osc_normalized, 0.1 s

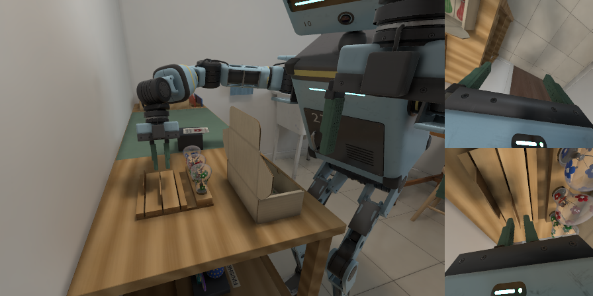R 651 -192 96, 11 31 -95, -96 27 -2, 21. L 541 277 268, 0 0 -100, 0 100 0, 110. Base. Camera 809 366 375, -51 -77 -38, -84 55 0

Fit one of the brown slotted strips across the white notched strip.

[0.023, 0.009, -0.025, 0.020, -0.001, -0.004, 0.62, 0.000, 0.000, 0.000, 0.000, 0.000, 0.000, -1.00, 0.000, 0.000, 0.000]
